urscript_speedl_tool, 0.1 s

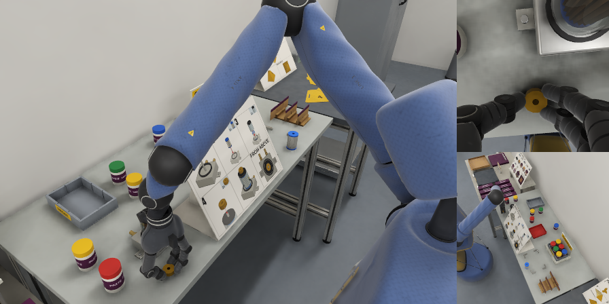R -151 752 559, 0 100 0, 68 0 73, 18, tips 0 -20 176, 15 21 178, -15 20 178. Base. Camera 774, 1 56 83, 100 -1 0

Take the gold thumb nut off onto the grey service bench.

speedl(in_tool([0.000, 0.000, 0.000, 0.00, 0.00, 0.00]), a=5)
rq_move(247)
set_thumb([0.000, -0.051, 0.016])
set_index([0.000, 0.045, 0.010])
set_middle([0.000, 0.045, 0.010])
set_base([0.000, 0.000, 0.00])
